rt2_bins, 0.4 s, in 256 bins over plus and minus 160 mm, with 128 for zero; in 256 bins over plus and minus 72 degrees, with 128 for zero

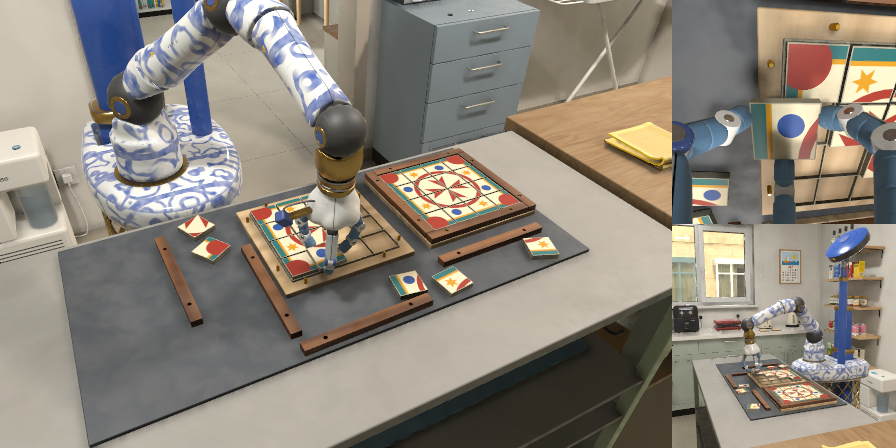R 536 208 68, -13 0 -99, -88 46 12, 51, tips 0 -35 147, 31 20 147, -24 14 146. Base. Camera 1181 -119 680, -70 37 -61, 46 89 1

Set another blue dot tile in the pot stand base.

0 111 141 124 127 133 124 190 128 128 128 128 128 128 127 128 129 128 128 128
